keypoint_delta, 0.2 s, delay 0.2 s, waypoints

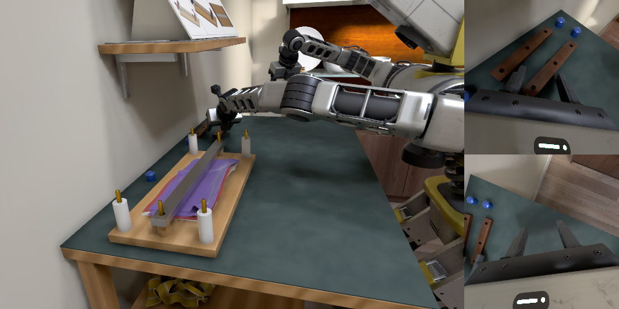R 178 219 1143, -16 90 40, 93 0 37, 60. L -57 310 990, -24 60 76, 95 0 30, 62. Base. Camera 342, -1 39 92, 100 3 0

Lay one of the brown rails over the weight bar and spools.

R500500500 L500509500500499500500499500 B500500500
